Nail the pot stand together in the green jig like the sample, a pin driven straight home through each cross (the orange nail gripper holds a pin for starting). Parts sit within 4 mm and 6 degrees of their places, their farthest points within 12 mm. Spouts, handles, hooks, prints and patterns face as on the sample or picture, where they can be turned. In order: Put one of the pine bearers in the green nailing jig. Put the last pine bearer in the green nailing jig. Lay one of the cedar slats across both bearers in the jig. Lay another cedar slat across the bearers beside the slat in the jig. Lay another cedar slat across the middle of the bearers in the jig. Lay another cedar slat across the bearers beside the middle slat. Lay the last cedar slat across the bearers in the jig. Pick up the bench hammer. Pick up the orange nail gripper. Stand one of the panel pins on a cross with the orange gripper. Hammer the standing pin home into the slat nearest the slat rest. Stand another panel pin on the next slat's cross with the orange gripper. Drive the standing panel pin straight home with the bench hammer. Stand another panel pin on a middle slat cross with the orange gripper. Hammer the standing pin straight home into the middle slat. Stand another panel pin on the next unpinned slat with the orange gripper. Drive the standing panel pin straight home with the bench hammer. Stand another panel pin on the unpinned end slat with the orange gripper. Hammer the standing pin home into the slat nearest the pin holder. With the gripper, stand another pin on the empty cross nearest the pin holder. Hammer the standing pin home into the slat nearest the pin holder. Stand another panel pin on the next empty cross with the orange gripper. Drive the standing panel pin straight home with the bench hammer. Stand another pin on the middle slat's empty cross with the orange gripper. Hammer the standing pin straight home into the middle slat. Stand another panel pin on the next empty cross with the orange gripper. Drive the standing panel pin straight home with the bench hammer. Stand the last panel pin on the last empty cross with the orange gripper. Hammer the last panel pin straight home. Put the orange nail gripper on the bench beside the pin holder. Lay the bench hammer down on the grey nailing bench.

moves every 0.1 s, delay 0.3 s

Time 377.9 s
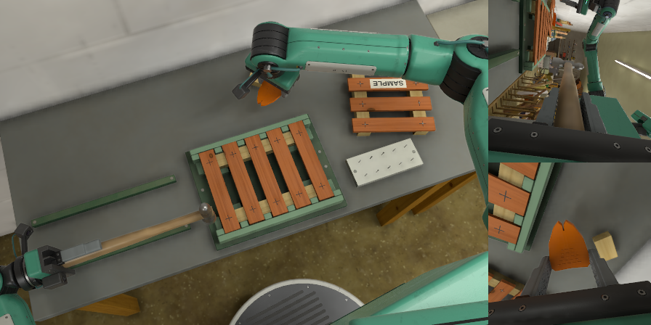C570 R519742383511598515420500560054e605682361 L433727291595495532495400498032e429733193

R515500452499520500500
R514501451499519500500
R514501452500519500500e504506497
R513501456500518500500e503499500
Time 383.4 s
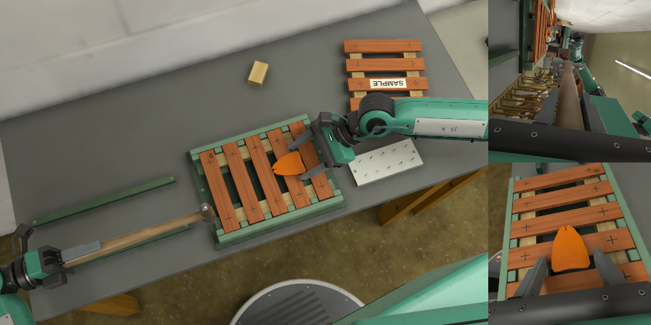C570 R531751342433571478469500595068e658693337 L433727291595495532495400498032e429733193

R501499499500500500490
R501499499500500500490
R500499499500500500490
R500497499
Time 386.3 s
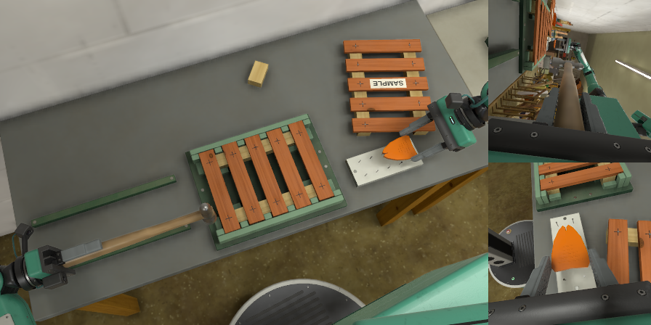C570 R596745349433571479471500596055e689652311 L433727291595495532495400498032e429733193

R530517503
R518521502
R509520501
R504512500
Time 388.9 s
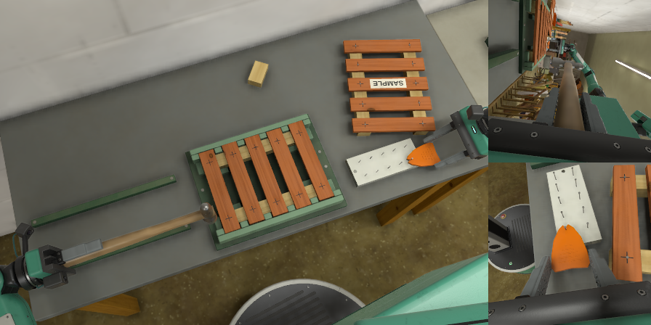C570 R612757349436575482473500596055e690650309 L433727291595495532495400498032e429733193

R500499501
R497498501501500499500
R496498499501500498500
R497498497
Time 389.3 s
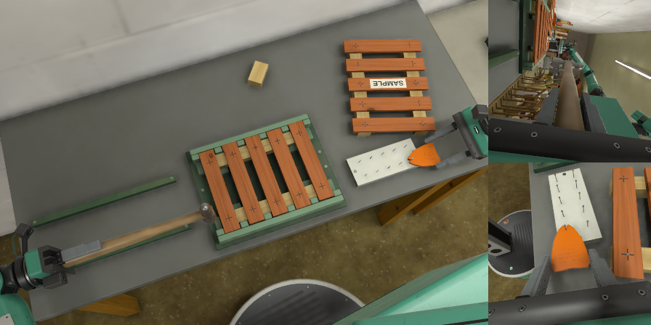C570 R612758350433571480472500596055e689651310 L433727291595495532495400498032e429733193

R499499496
R502500496500500502500
R504500498499500502500
R505500499
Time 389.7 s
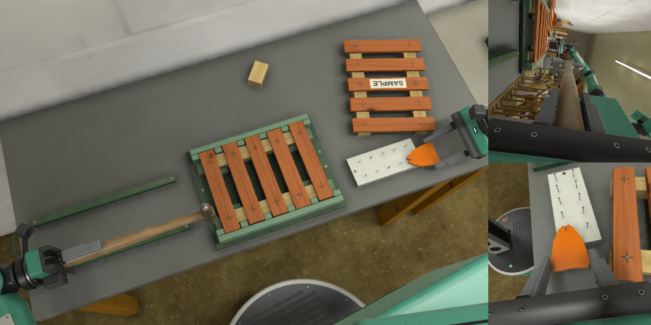C570 R612758350434573481472500596055e689651310 L433727291595495532495400498032e429733193

R504499500
R503499500
hold
hold
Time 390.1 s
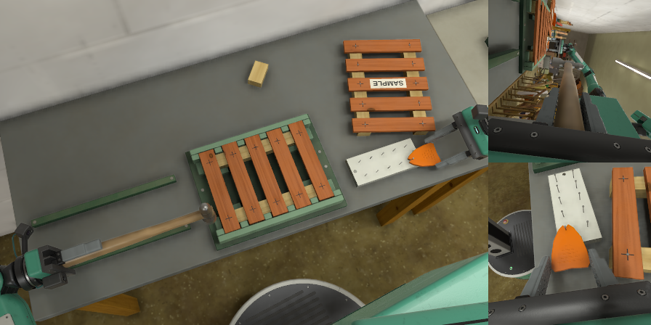C570 R612758350433571481473500596055e689651310 L433727291595495532495400498032e429733193

R501499499
R500498499
R500492499
R500485499
R499476498
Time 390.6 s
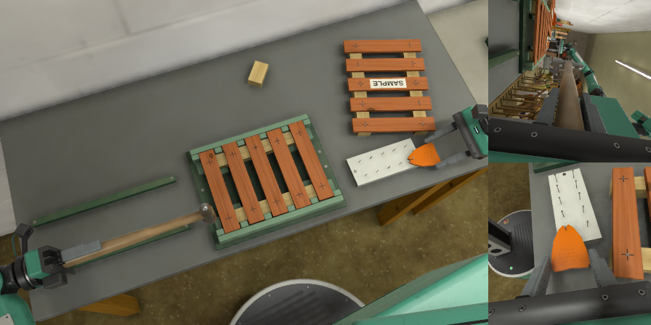C570 R612758350433572481472500596055e689651310 L433727291595495532495400498032e429733193

R496471497
R482477493
R466486488500499501500
R455494485
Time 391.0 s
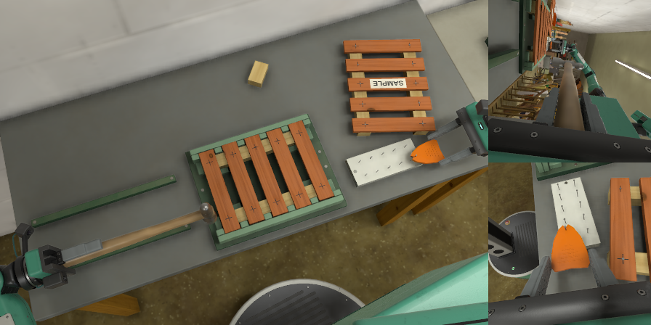C570 R612751349433572481473500596055e690647308 L433727291595495532495400498032e429733193

R451498483
R450499482
R450499482500499500500
R449499482
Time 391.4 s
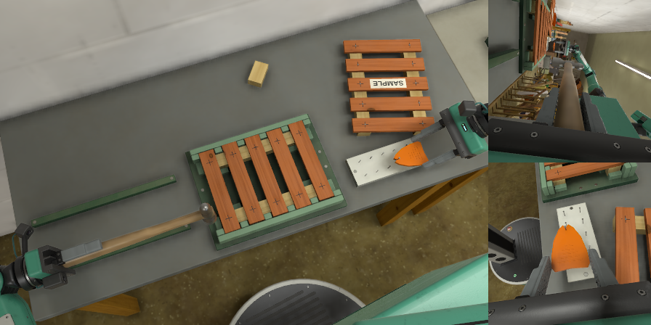C570 R597746345433572480471500596055e690647308 L433727291595495532495400498032e429733193

R449499482
R450499483e485536519
R450499482501499500500e478537523
R449499482e475540523
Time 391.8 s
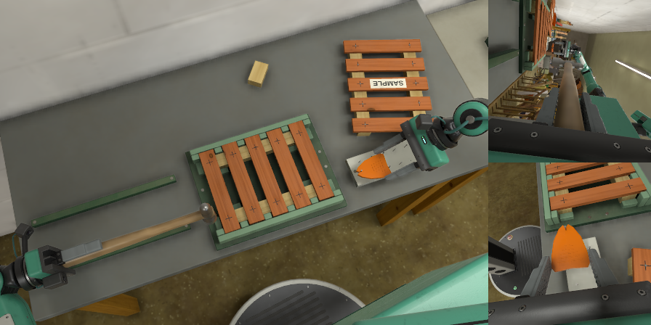C570 R575746337434572479470500595055e687659314 L433727291595495532495400498032e429733193

R451500482e471541522 L502498499
R450500482e468541522 L510497502501500496500
R450499483500500501500 L518496504
R450499483 L522495505502500496500
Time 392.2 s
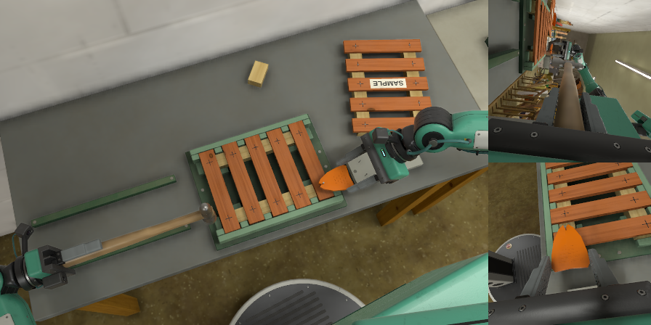C570 R554746330434572479469500595055e679675323 L433727291595495532495400498032e429733193

R452500482500499500500 L519495504502500496500
R453500483 L512496502
R455499484
R463499486
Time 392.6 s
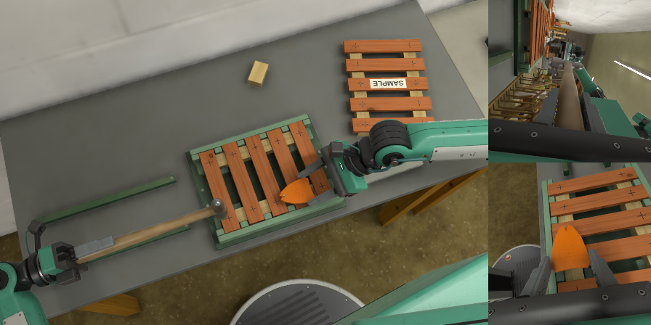C570 R529746322434572478468500595055e658697334 L441726293594493533494400497032e433735192

R474499490
R488499495 L501497499501500497500
hold
hold
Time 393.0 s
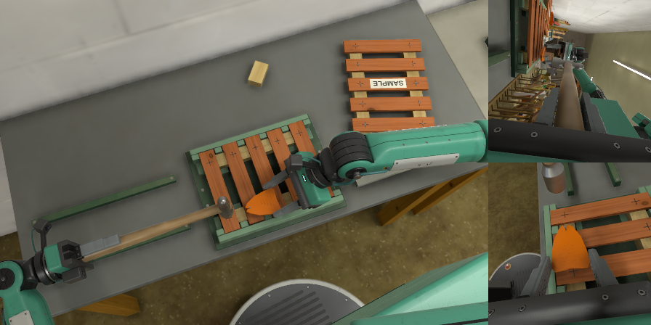C570 R514746317434572478468500595055e645707337 L442726293594493532493400497032e433736192

hold
hold
hold
hold
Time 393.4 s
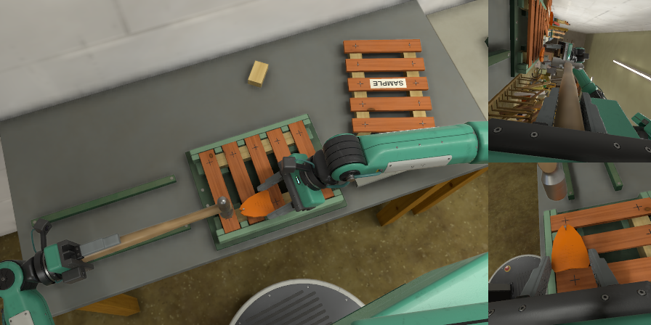C570 R512746316434572478468500595055e641709337 L442726293594493532493400497032e433736192

hold
R493499497500499498500e488501506 L502500498
R485499494501500496500e476505509 L502502497501500498500
R481499493501500496500 L501502498
R483501492501500496500
R489503495
R497504497
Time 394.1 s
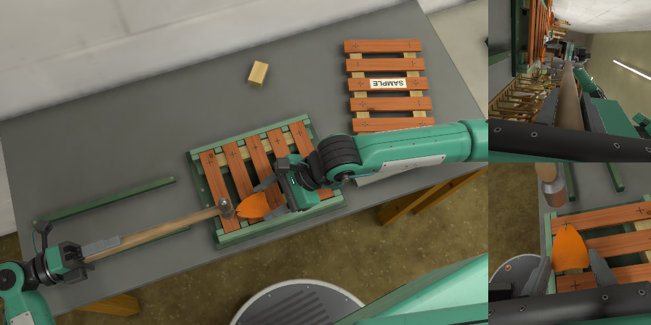C570 R509746315436574478467500594055e637710339 L443727293594493532494400497032e433736192

R501503499500500500500
hold
hold
hold
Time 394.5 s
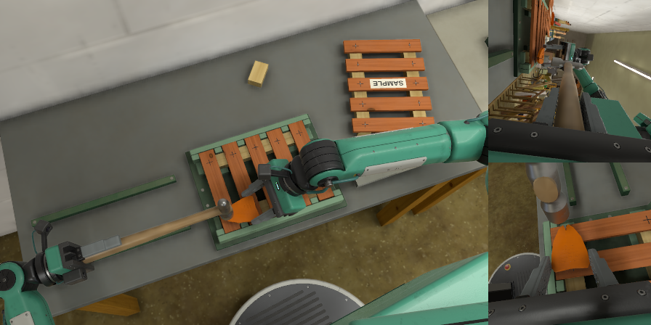C570 R504748313439576478467501594055e629713340 L442728293594493532494400497032e433736192

R500501499501500501500
R499502499501500502500
R500501499500500502500
R501500500500500501500
hold
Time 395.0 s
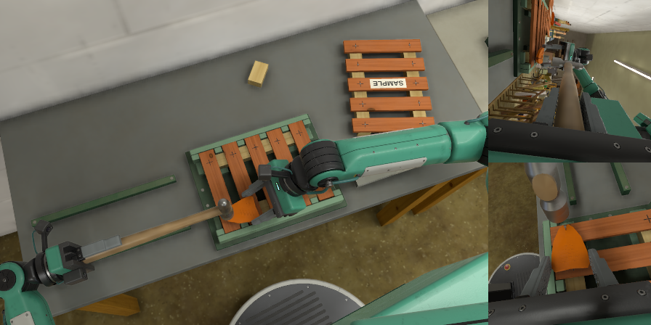C570 R504748313439576479467500594055e629713340 L442728293594493532494400497032e433736192

hold
hold
L510477502503500492500
L518457504505500486500
L519448505506500482500
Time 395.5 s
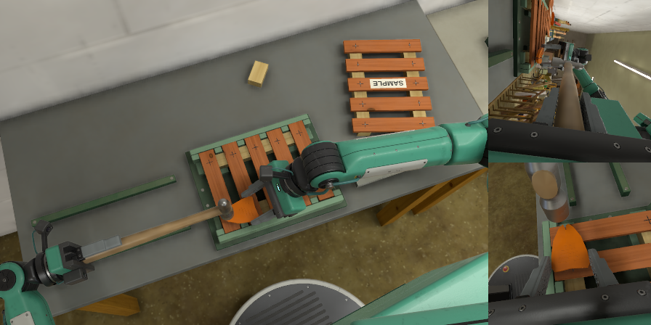C570 R504749313437575479467499594055e630713340 L442728293594493532494400497032e433736192

L513465503504500487500
L495546498496500513500
L480608493489500532500
L494526496497501507500
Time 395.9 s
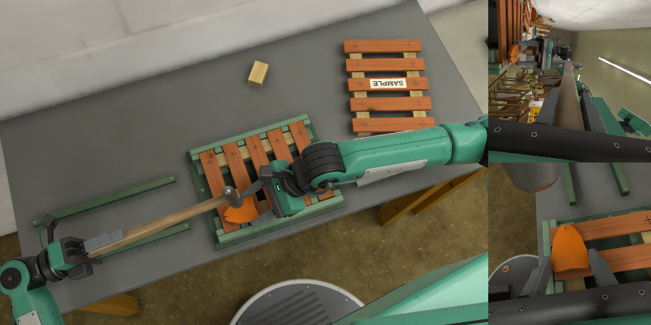C570 R504749313437575479467499594055e630713340 L448714295592478532479402492032e437739193

L515416503509500473500e516512510
R500499499500500500500 L508470501503500495500e500501501
L485574492493501521500e487491496
L487542494495500512500e491493497
